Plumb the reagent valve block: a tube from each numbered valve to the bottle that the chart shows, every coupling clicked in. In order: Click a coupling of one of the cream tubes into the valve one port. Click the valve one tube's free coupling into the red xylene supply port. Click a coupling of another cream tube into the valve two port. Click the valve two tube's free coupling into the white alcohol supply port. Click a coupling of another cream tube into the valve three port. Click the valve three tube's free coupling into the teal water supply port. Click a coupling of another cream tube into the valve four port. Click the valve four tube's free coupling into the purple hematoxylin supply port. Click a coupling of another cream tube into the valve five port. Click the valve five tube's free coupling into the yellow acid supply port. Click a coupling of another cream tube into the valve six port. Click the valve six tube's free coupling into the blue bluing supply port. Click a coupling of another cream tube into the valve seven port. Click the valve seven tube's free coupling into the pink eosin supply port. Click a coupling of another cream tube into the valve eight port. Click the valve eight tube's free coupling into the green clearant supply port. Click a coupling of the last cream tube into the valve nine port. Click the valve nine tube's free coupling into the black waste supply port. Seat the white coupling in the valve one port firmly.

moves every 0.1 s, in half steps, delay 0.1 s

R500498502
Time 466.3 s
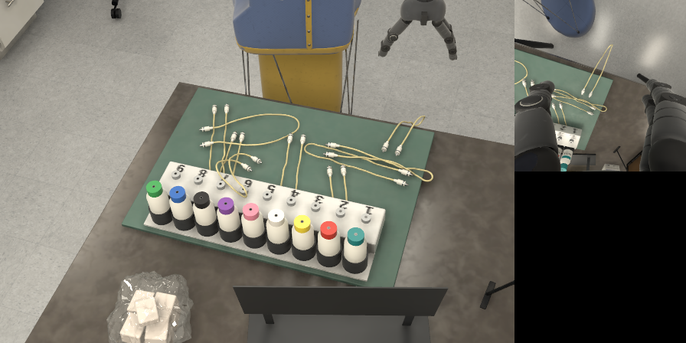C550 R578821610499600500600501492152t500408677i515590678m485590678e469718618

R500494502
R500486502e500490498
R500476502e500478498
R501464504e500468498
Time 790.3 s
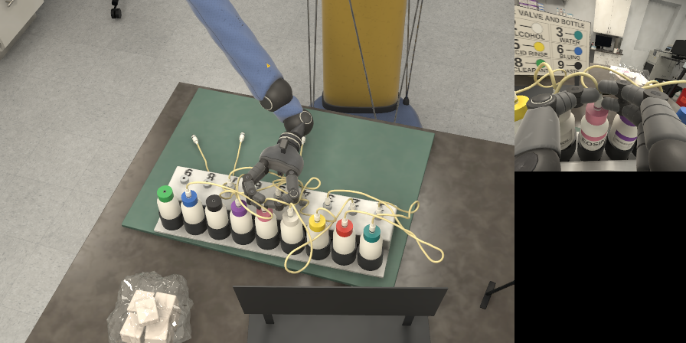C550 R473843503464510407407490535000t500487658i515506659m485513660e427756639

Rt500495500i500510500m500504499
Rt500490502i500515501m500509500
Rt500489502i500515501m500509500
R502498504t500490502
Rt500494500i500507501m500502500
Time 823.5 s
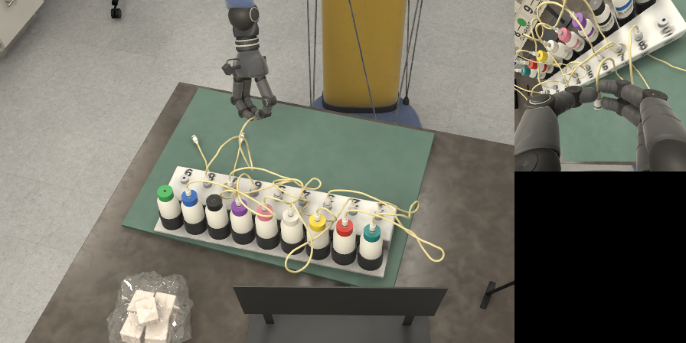C550 R467832565506581442432545557001t500485659i515506661m485512661e391720682

R402488449456482515500e432572584
R405494447456486519500e445572570
R410498450458490525500e461564550
R417504453460496528500e475556528
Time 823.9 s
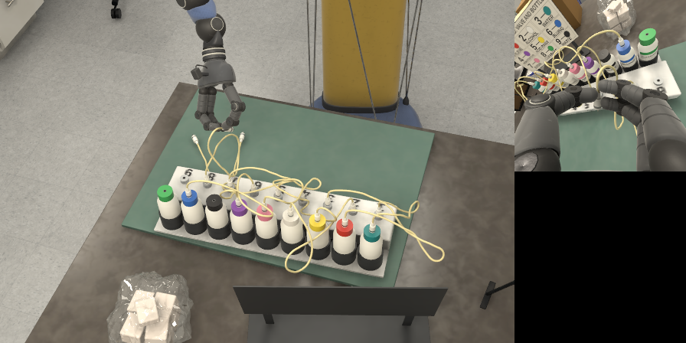C550 R444829551505559419418548530001t500485659i515506661m485512661e376735701

R424504455462500532500e485554511
R433508457463506536500e490566498
R441512460467510539500e497570484
R447514464472514541500e506568469
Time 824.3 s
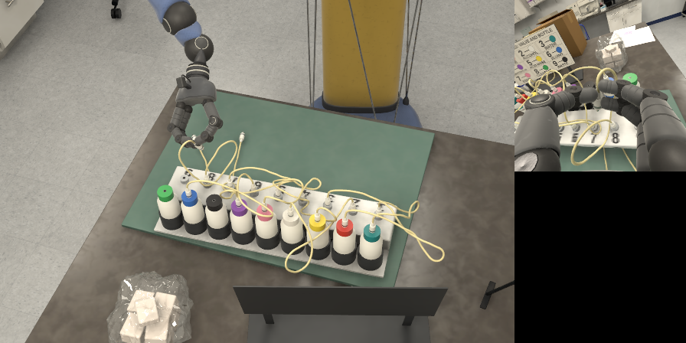C550 R430830542492539408409534522001t500485659i515506661m485512661e374743702

R454514465474516542500e515560454
R459518466479516542500e530540434
R464520461483518540500e540526417
R465518454486516532500e548522416
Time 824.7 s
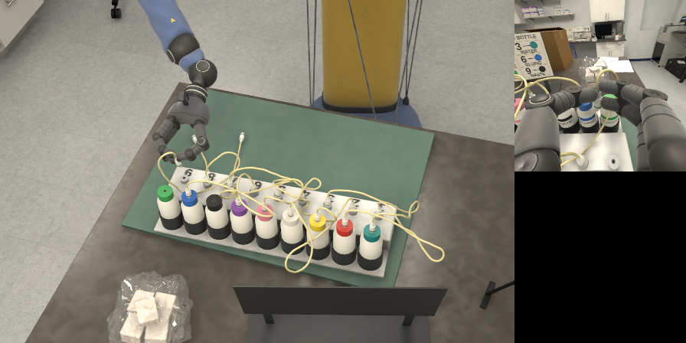C550 R418833534473519406405508529001t500485659i515506661m485512661e377754693

R468522453491512524500
R476518456495506513500
R484510463
R492504482
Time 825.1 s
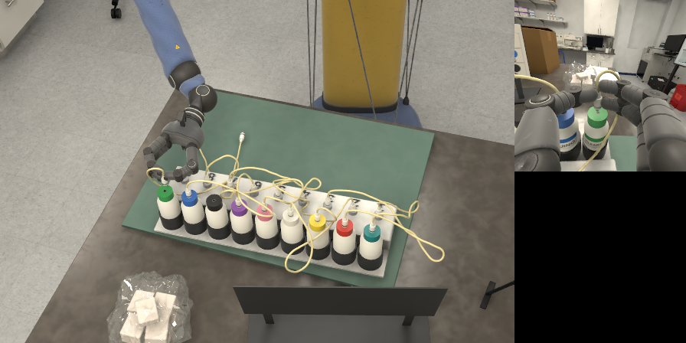C550 R411837523465509407406496535001t500485659i515506661m485512661e385757679

hold
hold
hold
hold
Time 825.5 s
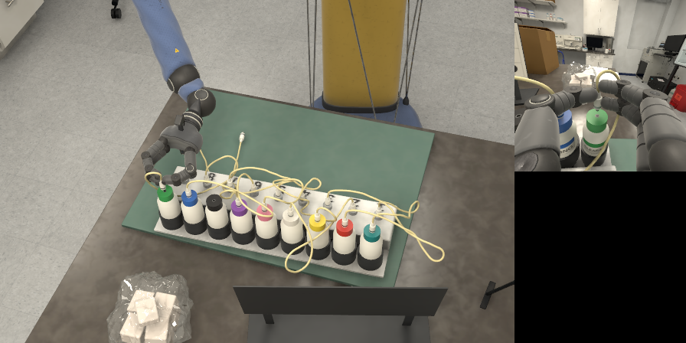C550 R410838522465509407407496535001t500485659i515506661m485512661e386758677

R504498509500500496500
R506500515500500491500
R505502511
R502504504
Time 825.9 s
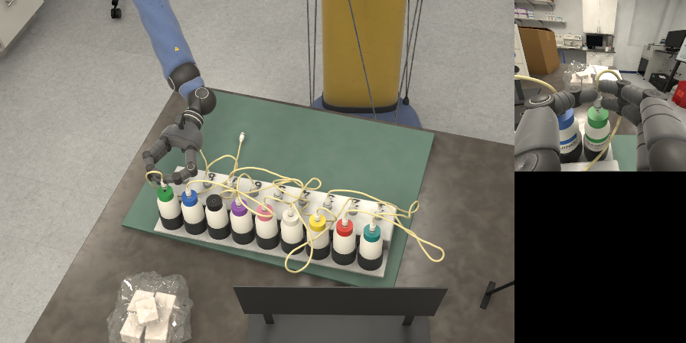C550 R411839523465511407406500535001t500485659i515506661m485512661e385758679

R501506497
R499508494
R501508497
R503512501502500499500
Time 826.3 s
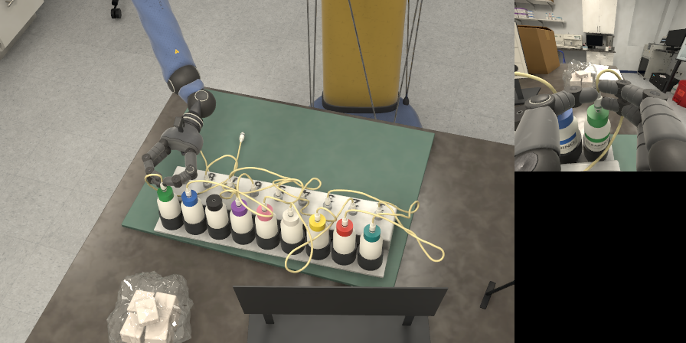C550 R410841522465511407406500535001t500485659i515506661m485512660e386760678

R503516501506500498500
R503522501508500499500
R502524504506500499500
R502522504
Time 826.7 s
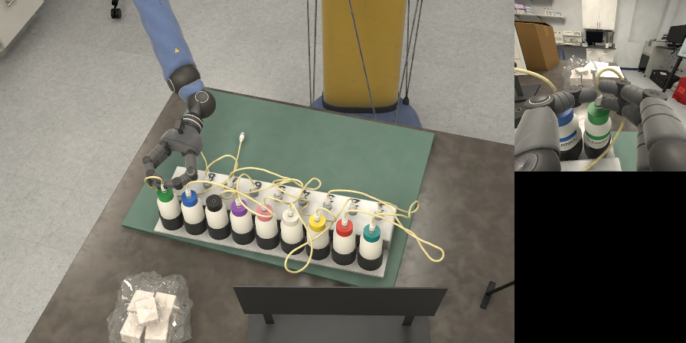C550 R410842522465514407407500536002t500484659i515505661m485512660e386760678

R500522504
R499518503t500506497i500496498m500494498
R500508504501500502500
R500498504499500503500t500508496i500495497m500493497
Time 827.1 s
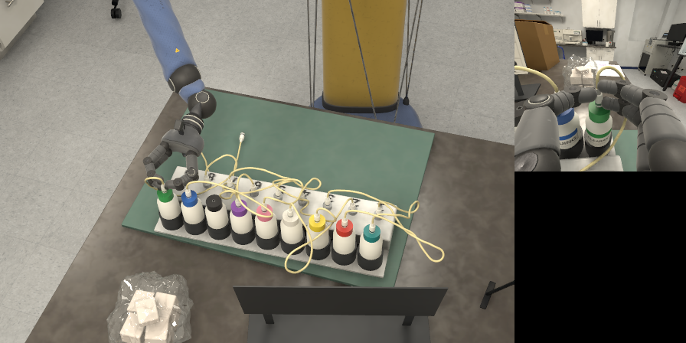C550 R411843522465515408407501536003t500484659i515505660m485513661e386761678

hold
R500500504
Rt500509495i500494496m500492496
hold
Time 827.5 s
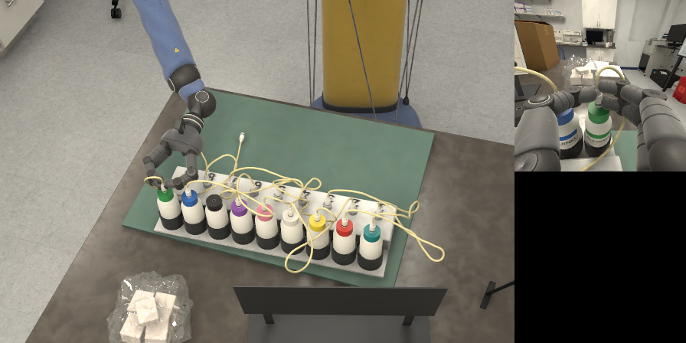C550 R411843522465514407407500535002t500484659i515505660m485512661e385760679

hold
Ri500495496
Rt500504497i500502498m500498497
Rt500497500i500512500m500505499
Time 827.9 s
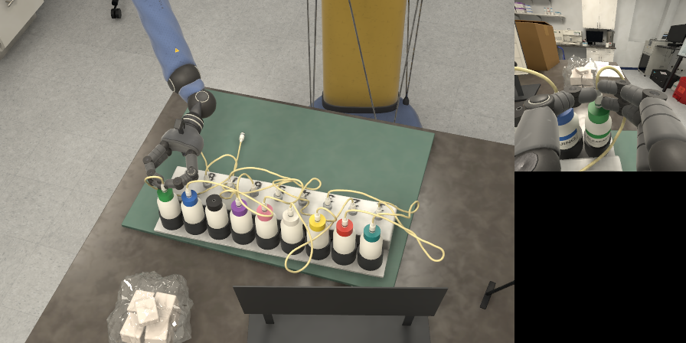C550 R411843522465514407407500535002t500484659i515505660m485512661e385760679

Rt500493501i500516500m500509500
Rt500492501i500515500m500509500
Rt500495500i500508500
Rt500499499i500502500m500502500
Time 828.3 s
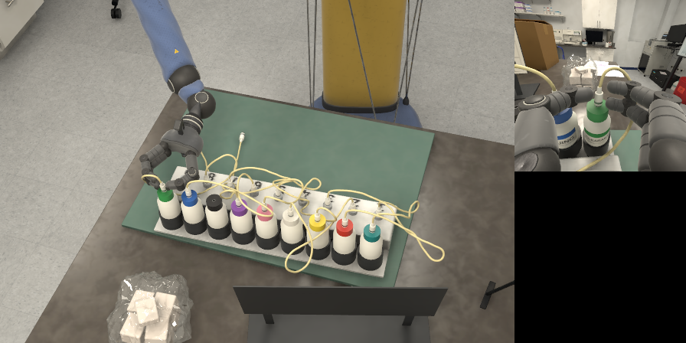C550 R410843522465514407407500536021t500477659i515521660m485521660e385761678

hold
R503494501496500500500
R503492501489500500500
R503490501483500501500
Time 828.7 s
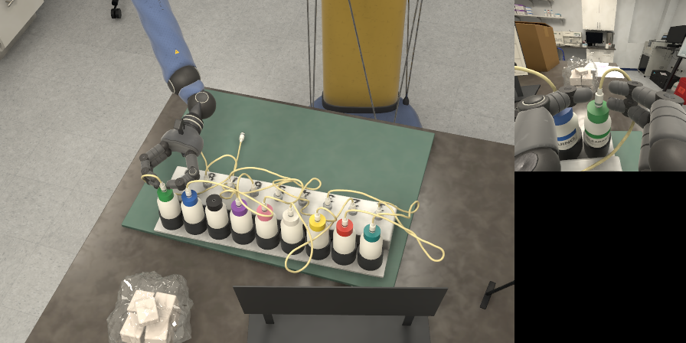C550 R410843522465512407407501536022t500477658i515521660m485522660e386761678

R502490499478500501500
R502490499481500502500
hold
hold
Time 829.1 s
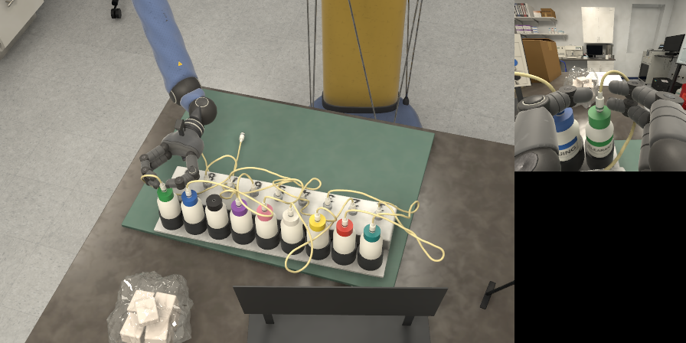C550 R410841522465501406406505535022t500477658i515521660m485522660e389763674

hold
Rt500506500i500495500m500495500
hold
Ri500495500m500495500
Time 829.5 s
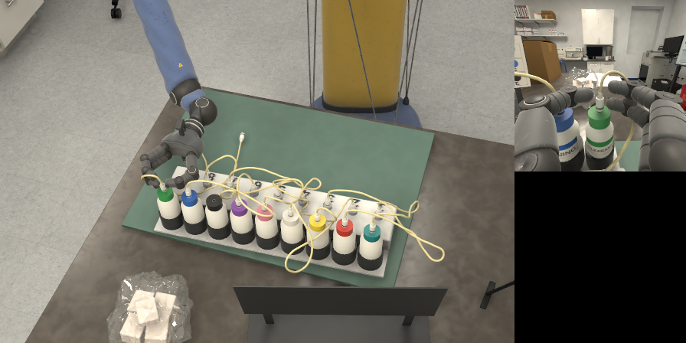C550 R410841522465500406406505535017t500480658i515519660m485519660e390764673

Rt500503500i500495500m500495500
Rt500502500i500495500m500495500
Rt500503500i500495500m500495500
Rt500499500i500495500m500501500
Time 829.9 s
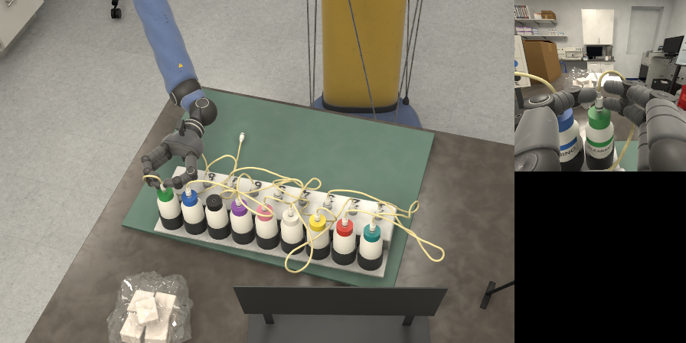C550 R410841522465500406406505535007t500484659i515513660m485514661e390764673

Ri500495500m500501499
Ri500495500
Ri500495500
Ri500495500
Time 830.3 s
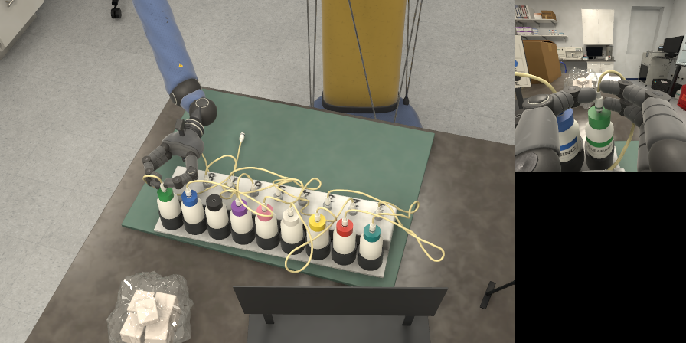C550 R410841522465500406406505535006t500483659i515508660m485515660e390764673

Rt500502499i500499499m500499499
Rt500508497i500496497m500495498
Rt500507497i500497497
R502498504
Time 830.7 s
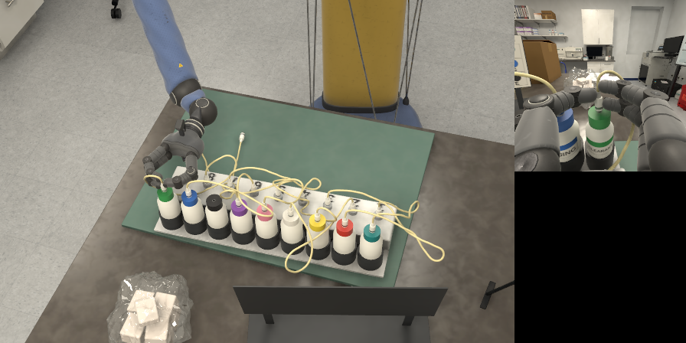C550 R410841522465500406406505535002t500485658i515506660m485514659e390764673

R501506502t500506497i500496498m500495499
R501512502502500499500i500495498m500495498
R501516502504500498500t500507496i500495497m500495498
R502520504506500498500i500494497m500494498
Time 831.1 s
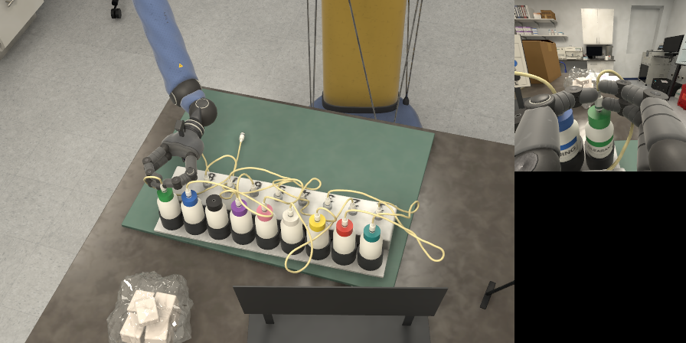C550 R410842522465501406407505535002t500485658i515506660m485514660e390764673

R501522502506500499500t500508496
R501522502i500494496m500493497
R502520504t500509495i500494496
R502512504t500510495m500492496
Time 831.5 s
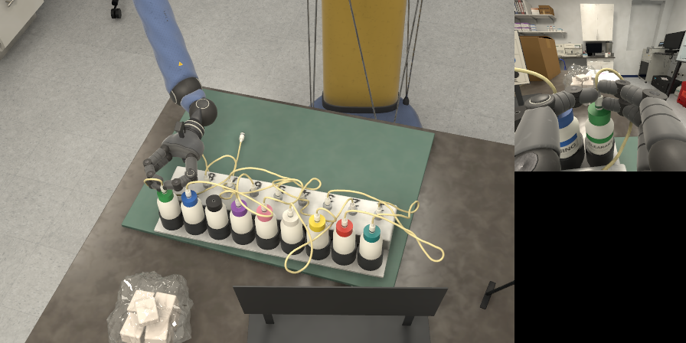C550 R410843521465503407407506536001t500485658i515504659m485514660e389765673

R502502504i500493496e503496497
R502494504499500503500e504494494
Rt500511494m500491496e503504497
R501496502498500501500i500492496
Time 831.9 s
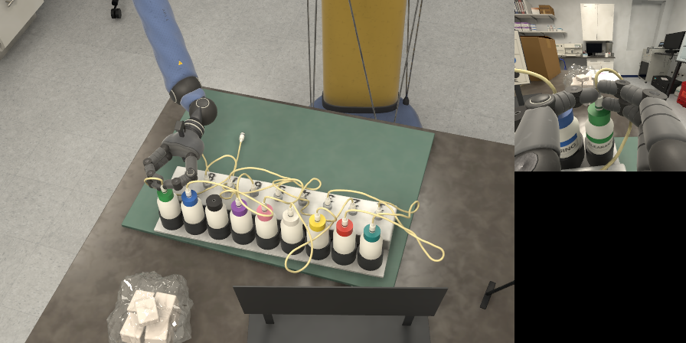C550 R410843522465503407407505536000t500486658i515504659m485513660e389763673

Rt500512493i500492495m500490495
Ri500491495
Rt500511493i500492495
Rt500505496i500501497m500496497
R502494504t500496499i500512500m500504500
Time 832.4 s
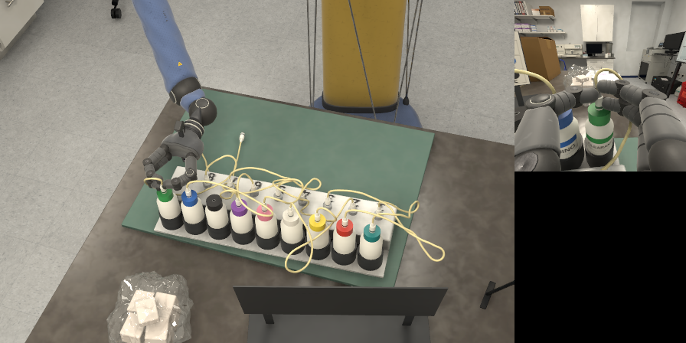C550 R410843522465503407407505535000t500486658i515504660m485513660e389763673

Rt500491501i500517501m500508501
Rt500490501i500515501m500508501
Ri500509500
Rt500498500i500503500m500502500
